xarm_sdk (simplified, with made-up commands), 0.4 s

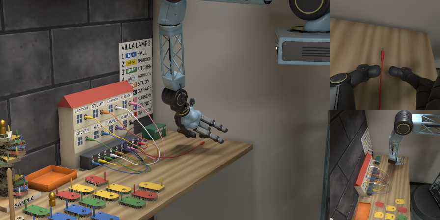R 478 -441 53, -30 -57 -76, -93 35 11, 16, tips 0 -21 158, 30 125 156, 0 18 161, -30 125 157. Base. Camera 234 1792 709, 17 -96 -23, -98 -17 0
arm.set_servo_cartesian([478.1, -440.8, 52.9, 172.0, -39.7, -105.4])
arm.set_gripper_position(91)
arm.move_thumb(0.0, -21.2, 158.1)
arm.move_index(30.3, 125.1, 156.5)
arm.move_middle(0.0, 18.4, 160.6)
arm.move_ring(-30.3, 124.7, 156.7)
base.move(0.0, 0.0, 0.0)

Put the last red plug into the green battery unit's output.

arm.set_servo_cartesian([477.0, -445.8, 48.6, 172.0, -39.6, -105.2])
arm.move_thumb(0.0, -21.0, 158.1)
arm.move_middle(0.0, 18.4, 160.5)
arm.move_ring(-30.3, 125.2, 156.2)
